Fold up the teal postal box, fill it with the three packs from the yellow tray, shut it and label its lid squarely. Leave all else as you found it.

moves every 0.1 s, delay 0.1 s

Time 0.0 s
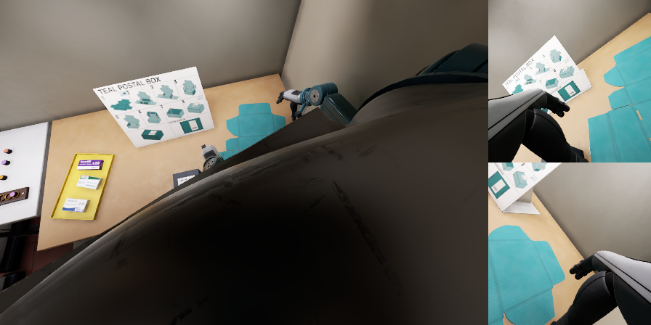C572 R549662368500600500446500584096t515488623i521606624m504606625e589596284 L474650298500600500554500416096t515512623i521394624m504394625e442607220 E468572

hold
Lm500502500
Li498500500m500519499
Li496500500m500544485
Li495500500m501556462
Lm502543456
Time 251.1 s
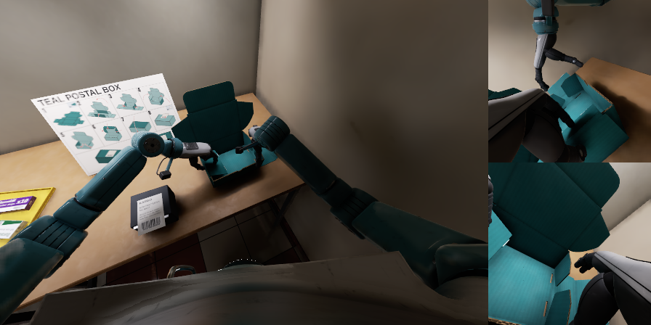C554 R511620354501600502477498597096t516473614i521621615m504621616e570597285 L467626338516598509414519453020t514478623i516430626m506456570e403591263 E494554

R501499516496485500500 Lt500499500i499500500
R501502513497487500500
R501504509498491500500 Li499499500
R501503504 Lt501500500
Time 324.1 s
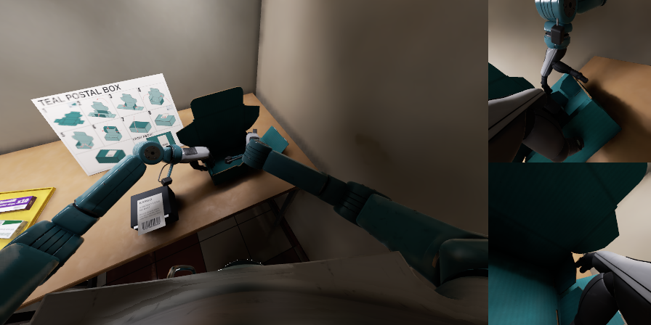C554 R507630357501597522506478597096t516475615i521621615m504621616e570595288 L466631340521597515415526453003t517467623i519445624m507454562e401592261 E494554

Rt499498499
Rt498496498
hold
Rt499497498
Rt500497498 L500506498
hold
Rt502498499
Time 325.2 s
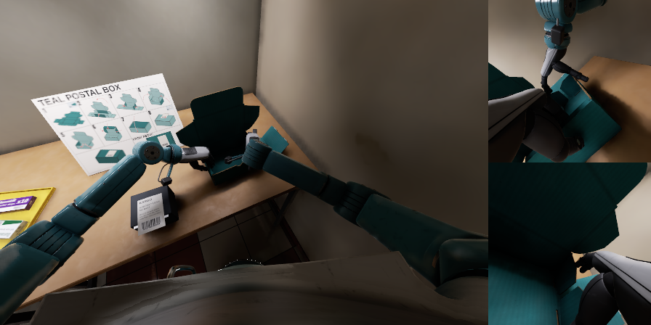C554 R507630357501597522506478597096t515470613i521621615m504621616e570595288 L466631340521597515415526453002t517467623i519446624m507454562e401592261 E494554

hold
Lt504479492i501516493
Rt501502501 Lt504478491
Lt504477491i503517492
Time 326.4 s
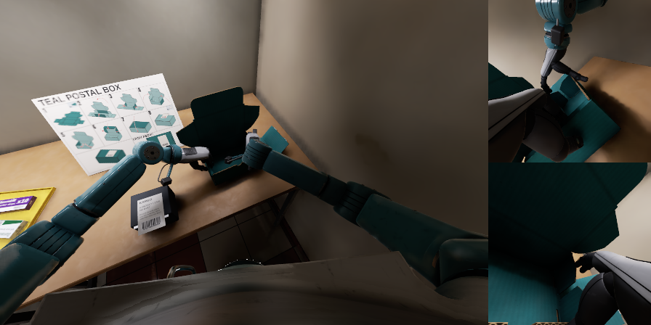C554 R507630357501597522506478597096t515469611i522621615m504621616e570595288 L466631340521597514415526453000t516466623i517447624m507454562e401592261 E494554

Lt506471487
Rt500501501
Rt500504503
Ri499495503
Rt501504503
hold
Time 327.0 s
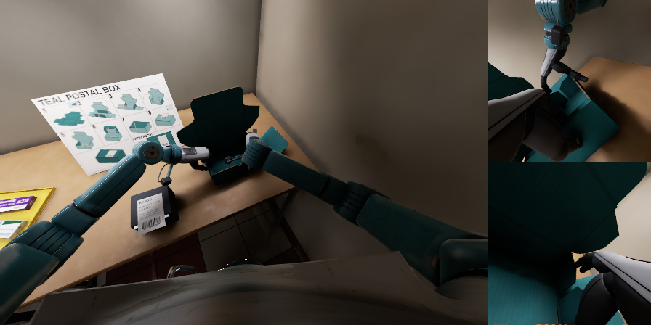C554 R507630358501597522506478597096t515471613i521621615m504621616e570595288 L466631340521597514415526453000t516465623i517447624m507454562e401592261 E494554

Ri500495502
Lt506473488i504521489
L500506500t506478491i503517492
L500508500t505481493i502514494
L500510500t505483494i502511495
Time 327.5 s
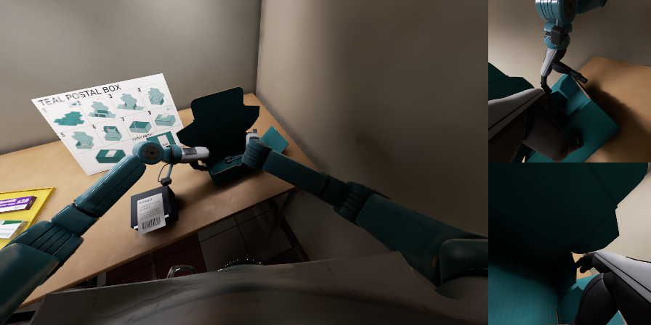C554 R507630358501597522506478597096t515473615i521620615m504621616e570595288 L466631340521597515415526453000t516466623i517447624m507454562e401592261 E494554

L500512500t505484495i502510496
Rt500499499 L500513500t504485495i501509497
Ri501496502 L500515499t500488496i502511495
L500517499
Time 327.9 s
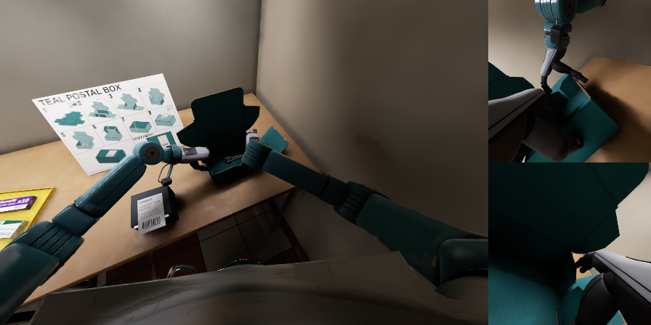C554 R507630358501597522506478597096t515474614i521620615m504621616e570595288 L466632340521596516415526454001t516466623i517447624m507454562e401592261 E494554

L500519499i502510496
Rt500499500 Lt500488497
hold
hold
R501494501 L499516499t501486496i502512495
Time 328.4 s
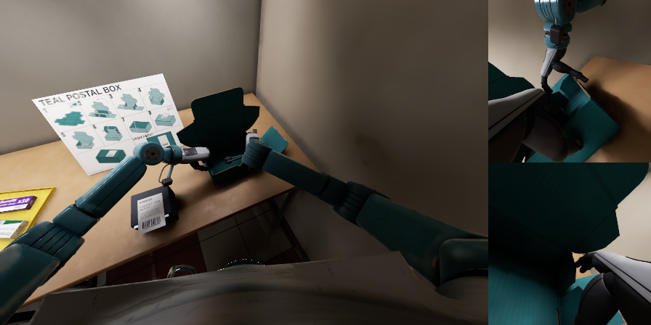C554 R507630358501597522506478597096t515473614i522620615m504621616e570595288 L466632340522596516416527454002t516467624i517447624m507454561e401592261 E494554

R502483501 L500512499t502477492i503519491
R505472501i499499501 L500509499t502476491i503520490
R508466498i499503499 L500505499499500499500
R509464486500503498500i500504498 L500504499
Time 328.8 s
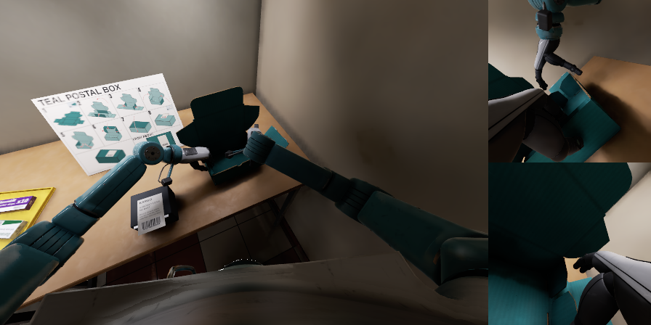C554 R510618356501598521506479598096t515473614i521619616m504621616e572593289 L466631339521597515415526453000t516466624i517448624m507454562e401592260 E494554

R507463473500505496500e500494506 L501502500
R503463464500506495500 L501502500500500500500
R502465463500507495500
R501474470
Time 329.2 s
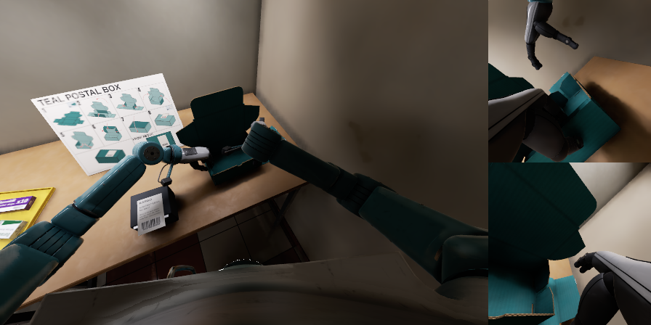C554 R512604343508597522512477597096t515473614i522621615m504621616e571591291 L466631339521597515415526453000t516466624i517447624m507455562e401592260 E494554

R495480479499500500500e472520481
R499486484498500500500e452539455
R507492485497502500500e459532458
R514500493495497503500e490516476
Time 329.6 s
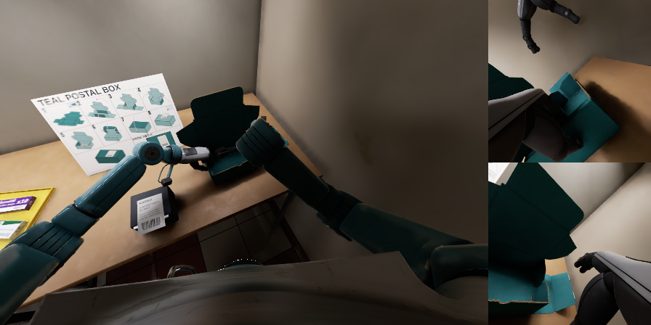C554 R513597335508598519514480597096t515473614i522621615m504621616e557602279 L467631340521597515415526453000t516466624i517447624m507455562e402592261 E494554

R519506504493491508500e516508488
R524512512493488511500e535503493
R527514515493488511500e547498497
R530514517493487511500e546496495
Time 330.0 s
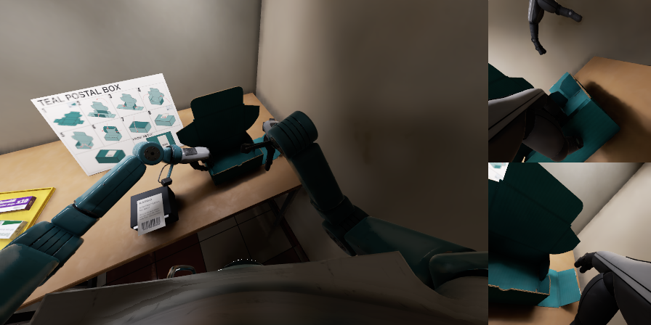C554 R521601338492599509500491600096t515473614i522621615m504621616e569603276 L466631339521597515415526453000t516466624i517447624m507455562e401592260 E494554

R532514517493487512500e539497490
R534513516494487512500e533497489
R536513516494487512500
R534511515494488511500
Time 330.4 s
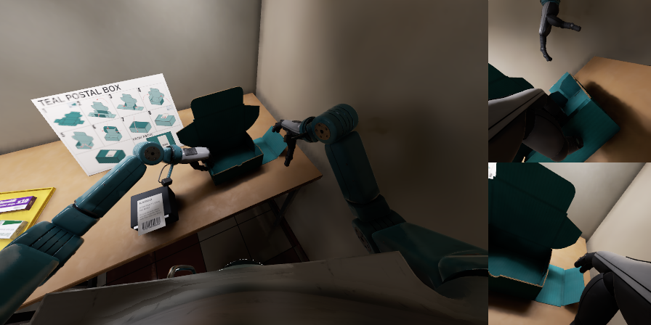C554 R537608346473596494479500598096t515473614i522621615m504621616e584601272 L466631339521597515415526453000t516466624i517447624m507455562e401592260 E494554

R529509512495490509500
R517505507498494506500
R506502503
R501501501500500500500
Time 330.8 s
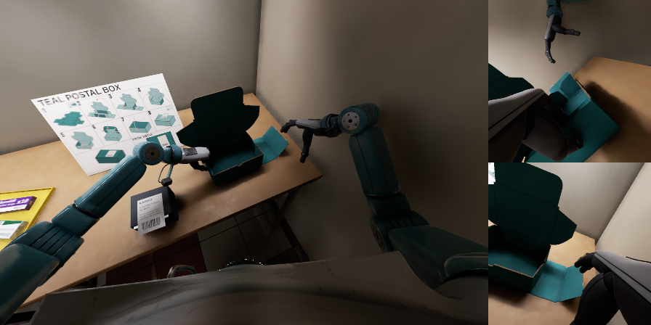C554 R543609348467594489472501596096t515473614i522621615m504621616e589600272 L466631339521597515415526453000t516466624i517447624m507455562e401592260 E494554

R500500500
hold
Rt500501501i499498502m500494501
Rt500505504i497494505m500472502
Rt500510507i495490507m501435485
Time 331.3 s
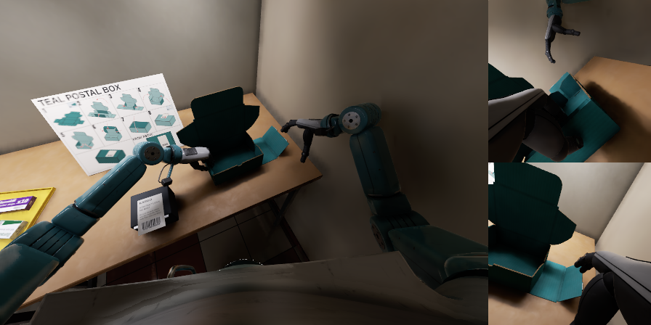C554 R543609348467594489472501596096t515474616i521619616m504613617e589599272 L466631339521597515415526453000t516466624i517447624m507455562e401592260 E494554

Rt500512507i495487507m502433466
Rt501511505i497491504m502454461
Rt500507503i498493503
Ri499497501
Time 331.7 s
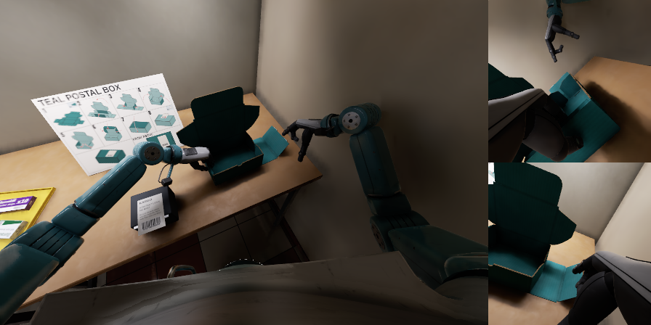C554 R543609348467594489472501596075t515486623i516607623m506546581e589599272 L466631339521597515415526453000t516466624i517447624m507455562e401592260 E494554

Rm500498494
hold
hold
R491499494501505500500t500505501i500491501
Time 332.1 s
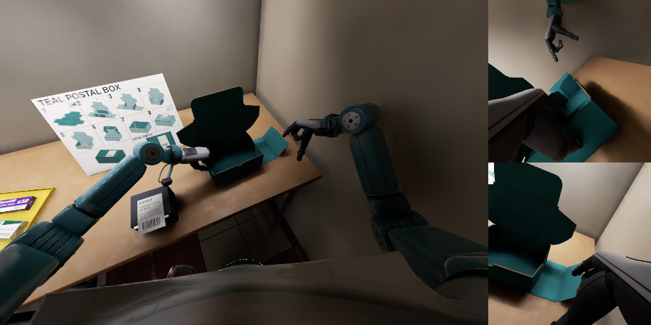C554 R543609348467594489472502596071t515488623i515605624m506544575e589599272 L466631339521597515415526453000t516466624i517447624m507455562e401592260 E494554

R483498488501509500500t500510501i500485501
R479499486501511500500t500513501i500484501
R481500489500511500500t500512501i500486501
R488500494500507500500i500493500
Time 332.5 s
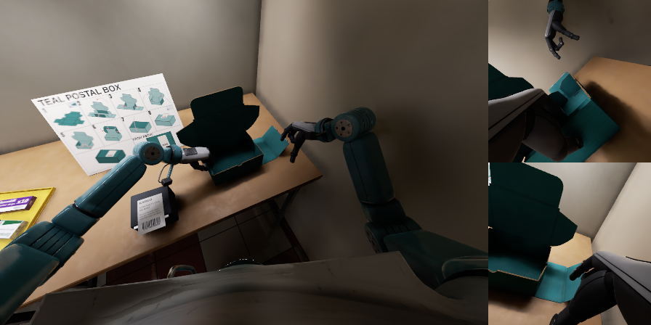C554 R536609343466594495484500599054t515497624i515590625m506544575e584603268 L466631340521597515415526453000t516466624i517447624m507455562e401592260 E494554

R495500498i500495500
Rt500501498i500496500
Rt500506499
Rt500509499
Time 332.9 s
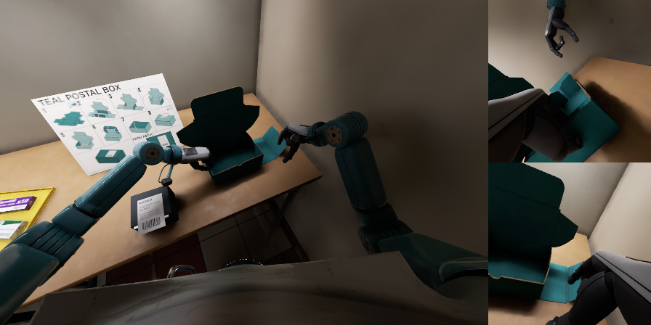C554 R534609342466594496488500599042t515505625i515581625m506544575e583604268 L466631339521597515415526453000t516466624i517447624m507455562e401592260 E494554

Rt500503500i500494500m500500499
R501500499t501515499i502482497m501500497
R501499498t500503500i500501500m500500499
Ri500505500
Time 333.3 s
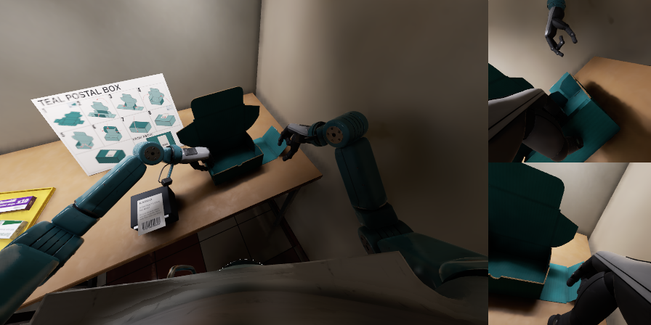C554 R534609342466594496488500599027t516515624i516571624m506544573e584604268 L466631339521597515415526453000t516466624i517447624m507455562e401592260 E494554

hold
Rm500500501 Li504521489
hold
hold
L502502499 B500500502
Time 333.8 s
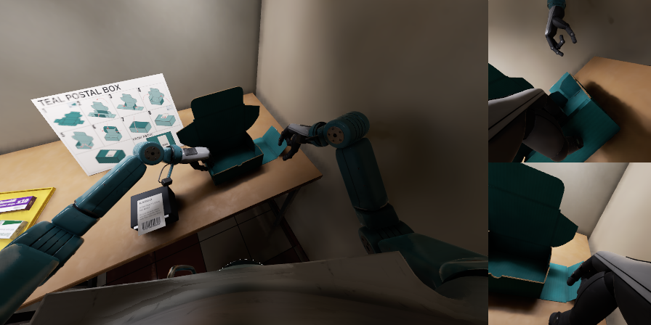C554 R534608342466594496488500599033t515514624i516580625m506544574e584604268 L466631339521597515415526453000t516466624i517447624m507455562e401592260 E494554

L504502499500501500500 B501499505
L505502499500502500500 B502498508
L507502500500502500500 B502497510
L508502500500503499500 B503497512
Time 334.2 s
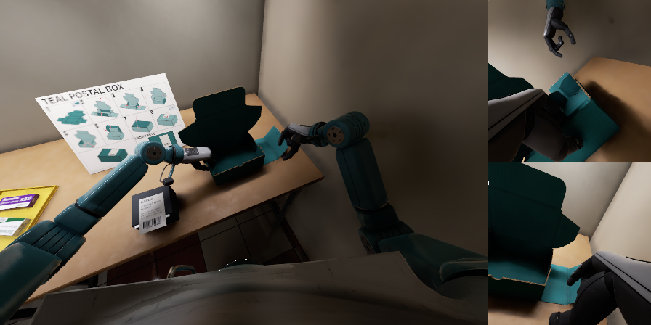C554 R534608342466594496488500599033t515514624i516580625m506544574e584604268 L468631339521597515415526455000t515466624i517447624m507455562e402592261 E494554

L510502500500503499500 B503497514
L511502500500504500500 B503496516
L512502499500504500500 B504496518
L514502499500504500500 B505496520
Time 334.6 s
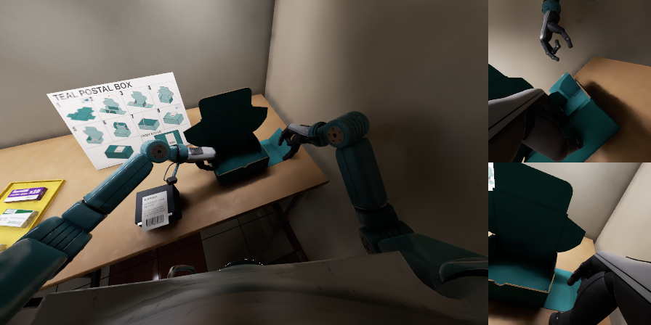C554 R534608342466594496488500599033t515514624i516580625m506544574e584604268 L473631339522596514412526460000t515466624i517447624m507455562e405592264 E494554

L514502499500504500500 B505495521
L514502499500505500500 B504495521
L515502499500505500500 B505495522
L515502498500505499500 B505495523
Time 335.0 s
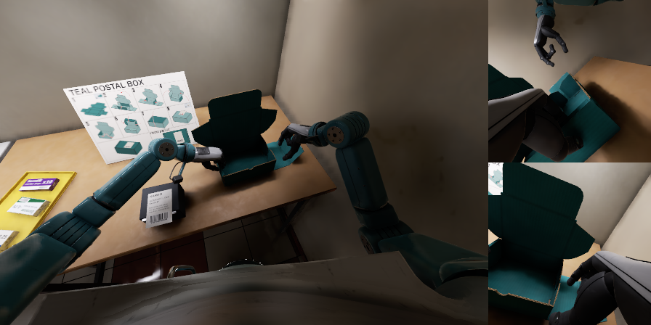C554 R534608342466594496488500599033t515514624i516580625m506544574e584604268 L479631339523597512410526465000t515466624i517447624m507455562e409592267 E494554

L515502498500505499500 B505495523
L515502498500505500500 B505495522
L514502497499505500500 B505495521
L514502497500504500500 B504495521
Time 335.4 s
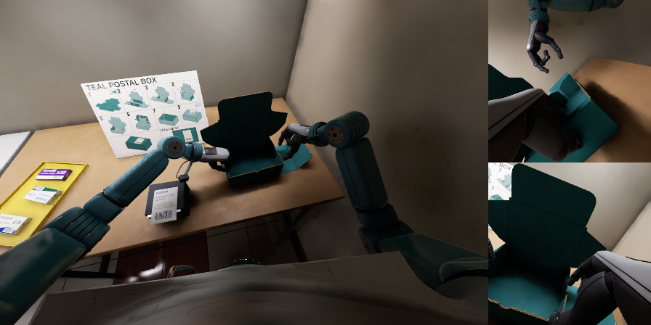C554 R534608342466594496488500599033t515514624i516580625m506544574e584604268 L485631338524597510408526472000t515466624i517447624m507455562e412593269 E494554

L513502498500504500500 B504496520
L512502497500504500500 B504496518
L511502497500504499500 B504496516
L510502498500503499500 B503496515
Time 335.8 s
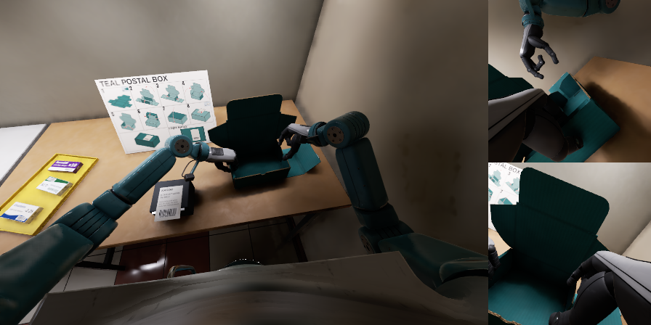C554 R534608342466594496488500599033t515514624i516580625m506544574e584604268 L490631337525596509406526477000t515466624i517447624m507455562e416593271 E494554

L508502498500503500500 B502497513
L507502498 B502498510
L505502498499502500500 B502499507
L503502499 B501499505
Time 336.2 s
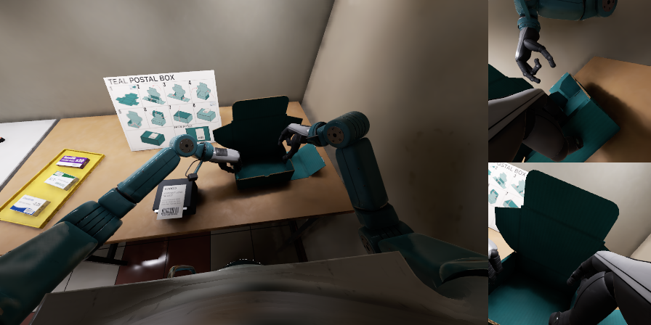C554 R534608342466594496488500599033t515514624i516580625m506544574e584604268 L493631336525597508405526480000t515466624i517447624m507455562e417593272 E494554

L502502499
hold
hold
L500500500500500500500
hold
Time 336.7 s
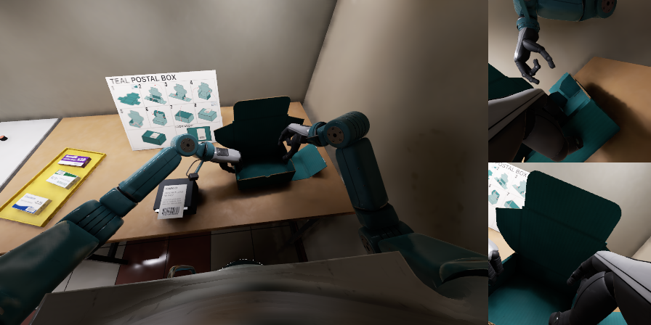C554 R534608342466594496488500599033t515514624i516580625m506544574e584604268 L494631336525597508405526481000t515466624i517447624m507455562e418592272 E494554

L500499500
hold
hold
hold
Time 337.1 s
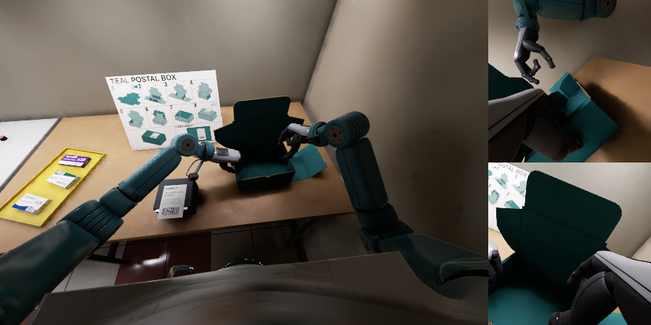C554 R534608342466594496488500599033t515514624i516580625m506544574e584604268 L493631336524597508405525481000t515466624i517447624m507455562e418592272 E494554

hold
L500499500
hold
L500499500
hold
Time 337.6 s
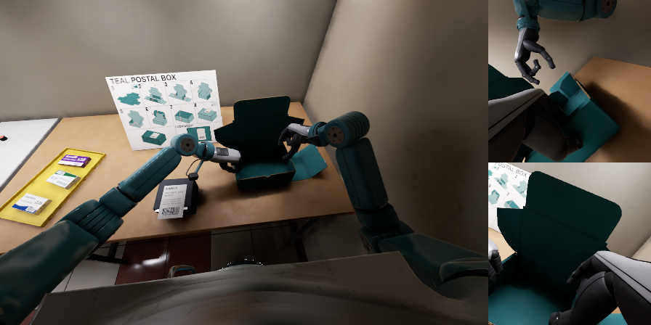C554 R534608342466594496488500599033t515514624i516580625m506544574e584604268 L494631336525597508405526481000t515466624i517447624m507455563e418592272 E494554

hold
B500501500
B504508498
B511520494
B518534491
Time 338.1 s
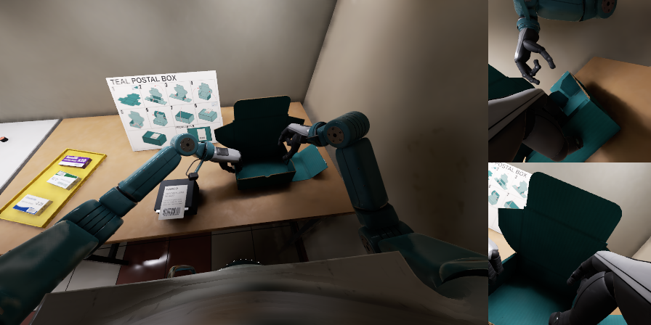C554 R534608342466594496488500599033t515514624i516580625m506544574e583604268 L493631336524597508405525481000t515466624i517447624m507455563e416592273 E494554

B522543489
L498500500 B524547487
B523545487
B520537490
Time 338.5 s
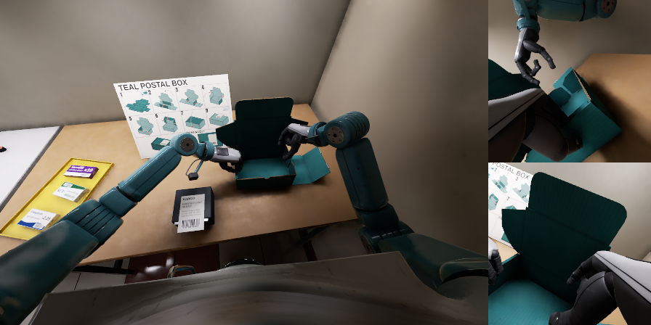C554 R534608342466594496488500599033t515514624i516580625m506544574e586604267 L494631336525597508405526481000t514466623i517447624m507455563e420592271 E494554

B514525493
B506512496
B500505499
B498509501
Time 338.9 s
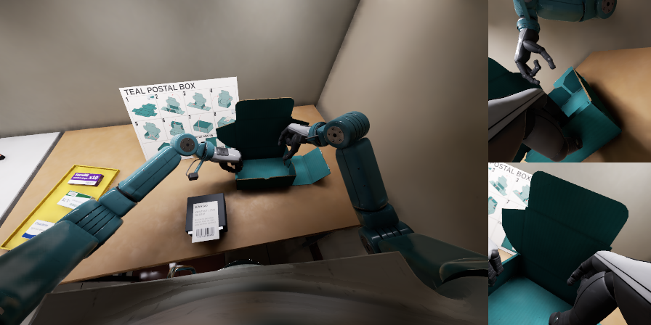C554 R534608342466594496488500599033t515514624i516580625m506544574e583604268 L493631336524597508405525481000t514466623i517447624m507455563e417592272 E494554

B498520501
B498532500
B498541500
B498548500
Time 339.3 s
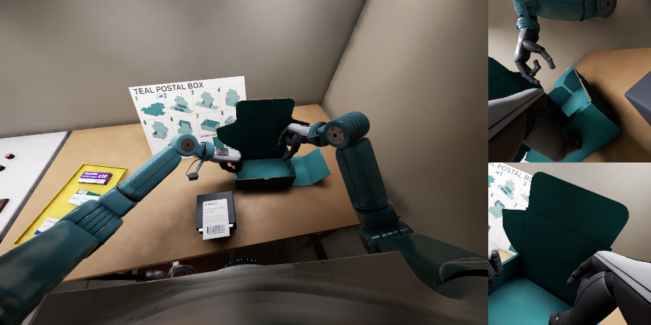C554 R534608342466594496488500599033t515514624i516580625m506544574e584604268 L493631336524597508405525481000t514466623i517447624m507455563e417592272 E494554

B498553500
B498558500
B497563500
B497566500
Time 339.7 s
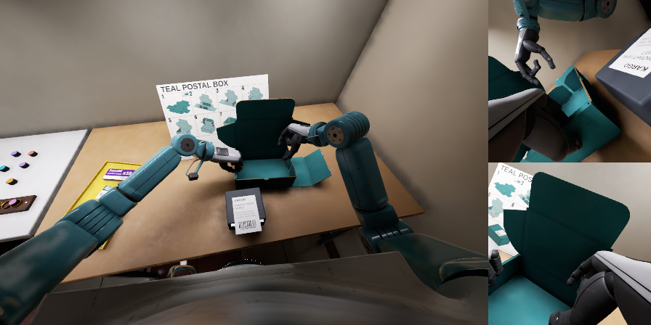C554 R534608342466594496488500599033t515514624i516580625m506544574e583604267 L493631336524597508405525481000t514466623i517447624m507455563e417592272 E494554

B497566500
B497565500
B497564500
B497561500
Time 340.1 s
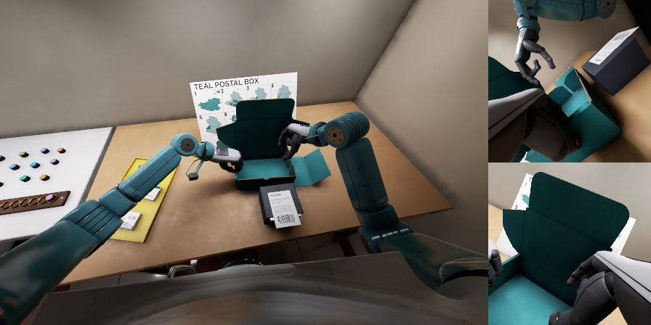C554 R534608342466594496488500599033t515514624i516580625m506544574e584604268 L493631336525597508405526481000t514466623i517447624m507455563e417592272 E494554

B497556500
B497551500
Lt505478491 B498544500
B498536500
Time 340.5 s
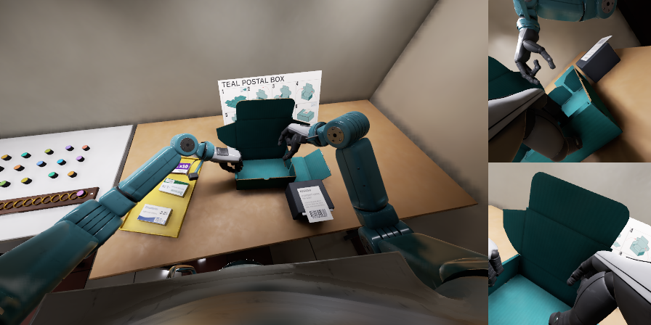C554 R534608342466594496488500599033t515514624i516580625m506544574e584604268 L494631336525597508405526481000t514466623i517447624m507455563e418592272 E494554

B499527500
B499518500
B500508500
hold
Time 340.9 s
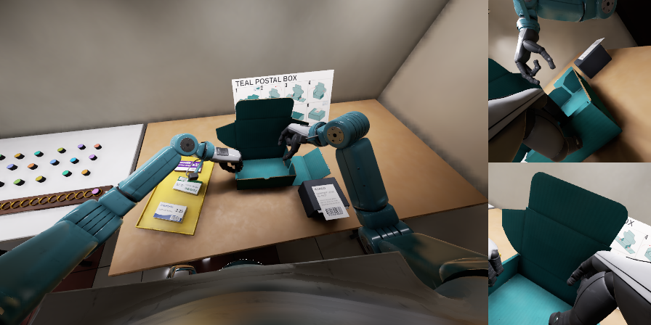C554 R534608342466594496488500599033t515514624i516580625m506544574e584604268 L494631336525597508405526481000t514466623i517447624m507455563e418592272 E494554

hold
hold
hold
hold
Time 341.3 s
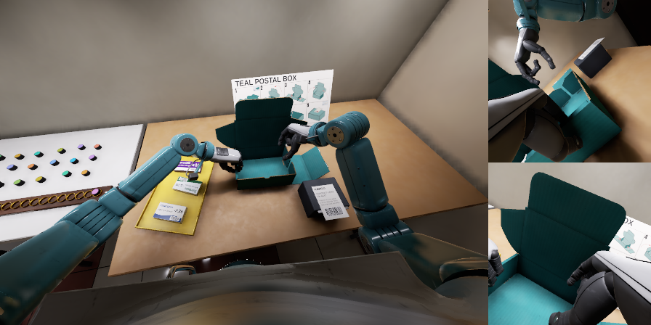C554 R534608342466594496488500599033t515514624i516580625m506544574e584604268 L494631336524597508405526481000t515466623i517447624m507455563e418592272 E494554

hold
L500502500
L500505500
L500507500
L500507500
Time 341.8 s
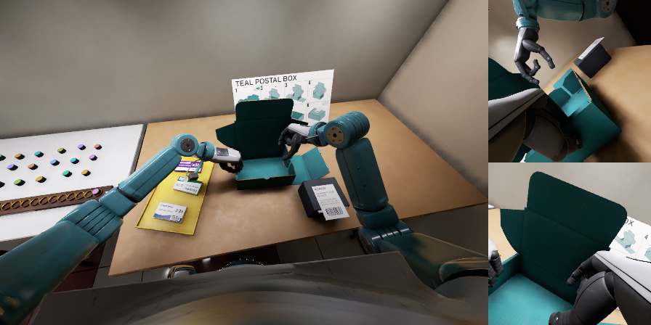C554 R534608342466594496488500599033t515514624i516580625m506544574e584604268 L494632336525597508405526481000t514466623i517448624m507455562e418593272 E494554

L500509500
L499510500
hold
hold
R512501501499500502500 L499511500t505467484i507529482
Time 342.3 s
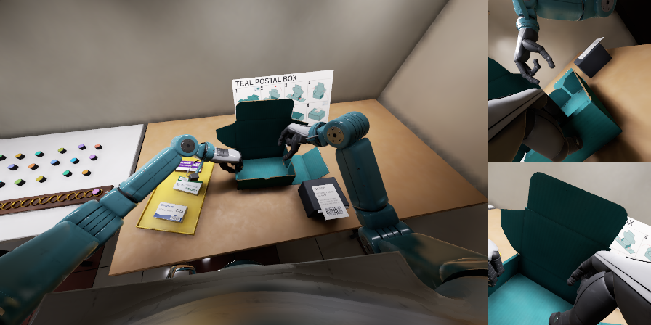C554 R535608342466594496488500599033t515514624i516580625m506544574e584604268 L494632336525596509405526481000t515466623i517448624m507454562e418593272 E494554

R525501500499499503500 L499513500t505464482i507531480
R538502499498498505500 L500514500i507532480
R547502499497497506500 L499515500
R552503499497497507500
